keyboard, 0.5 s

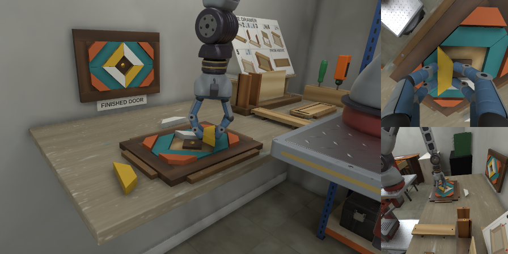R 58 233 614, 0 100 0, -100 0 3, 25, tips 18 -18 147, 18 23 147, -18 21 147, -18 -21 146. Camera 287, 1 34 94, 100 -4 0

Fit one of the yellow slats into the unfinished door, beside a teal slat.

> a3 f10 x15
